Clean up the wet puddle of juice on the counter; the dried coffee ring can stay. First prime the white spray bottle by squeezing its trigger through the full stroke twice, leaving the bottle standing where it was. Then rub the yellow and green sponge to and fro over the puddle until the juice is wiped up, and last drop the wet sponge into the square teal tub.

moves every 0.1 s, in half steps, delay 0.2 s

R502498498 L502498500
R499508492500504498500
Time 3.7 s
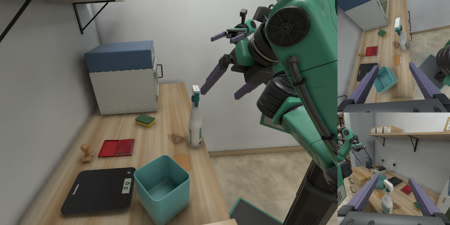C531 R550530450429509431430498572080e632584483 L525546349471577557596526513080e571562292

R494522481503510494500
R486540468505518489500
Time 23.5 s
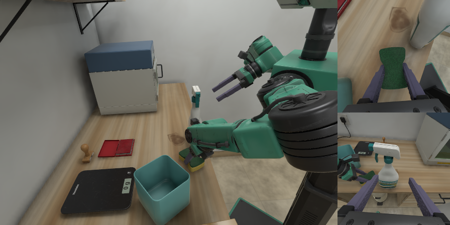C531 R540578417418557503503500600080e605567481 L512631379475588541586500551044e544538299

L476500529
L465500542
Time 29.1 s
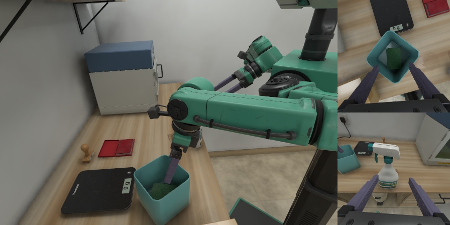C531 R539578417418557503503500600080e606567481 L493595338471596505516500599078e568536294

L531482494e519532496
L514492498
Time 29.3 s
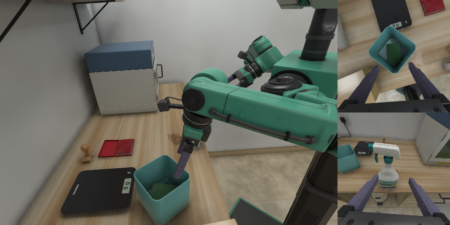C531 R540578417418557503503500600080e606567481 L499591337471596505516500599078e574542293

L506498501
hold
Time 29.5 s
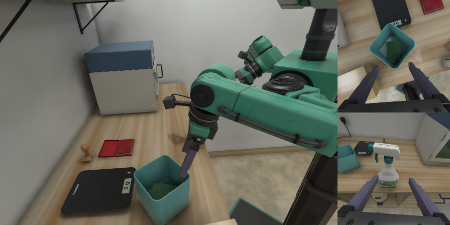C531 R540578417418557503503500600080e605567481 L501589336471596505516500599078e576546293

hold
hold
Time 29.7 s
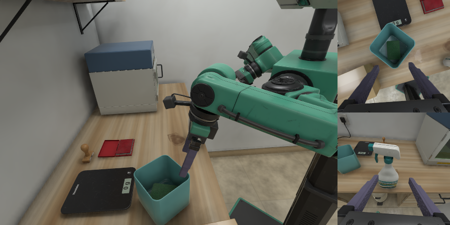C531 R539578417418557503503500600080e605567481 L502589336472596505516500599078e576546293

hold
hold
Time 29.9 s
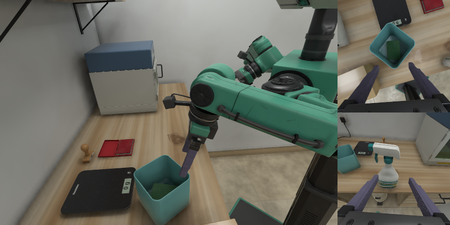C531 R539578417418557503503500600080e606567481 L502589336472596505516500599078e576546293

hold
hold
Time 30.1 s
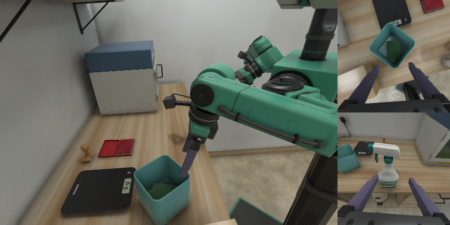C531 R539578417418557503503500600080e606567481 L502589336472596505516500599078e576546293

hold
hold
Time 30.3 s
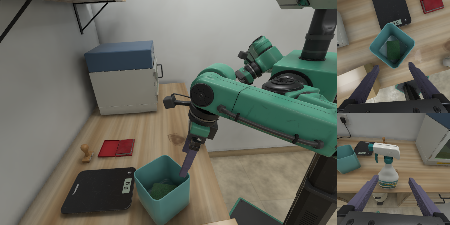C531 R539578417418557503503500600080e606567481 L502589336472596505516500599078e576546293

hold
hold
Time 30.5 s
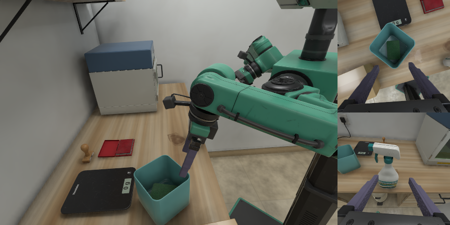C531 R539578417418557503503500600080e606567481 L502589336472596505516500599078e576546293

hold
hold
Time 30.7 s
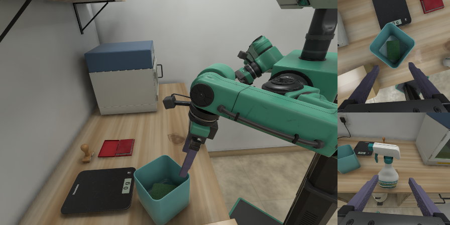C531 R539578417418557503503500600080e606567481 L502589336472596505516500599078e576546293

hold
hold
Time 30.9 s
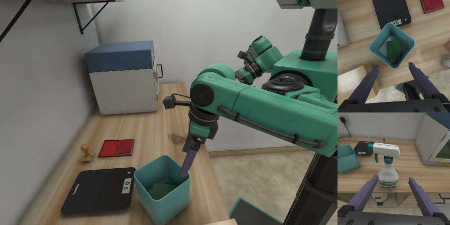C531 R539578417418557503503500600080e606567481 L502589336472596505516500599078e576546293

done
